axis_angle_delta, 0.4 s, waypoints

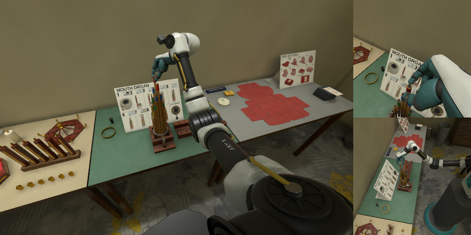R 652 -292 421, 6 49 -87, 100 -7 3, 9, tips 15 29 125, 15 63 126, 7 44 65, -10 41 58, -22 41 53. Base. Head -32 44. Camera 62 -48 762, 61 -38 -70, -53 -85 0

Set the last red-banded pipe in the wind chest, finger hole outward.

position: -0.1 -0.3 2.0; gripper: 1.1; thumb: 0.0 0.0 0.0; index: 0.0 0.2 0.0; middle: 0.0 0.1 0.7; ring: 0.0 -0.2 0.8; little: 0.1 -0.2 0.4
base: 0.0 0.0 0.0
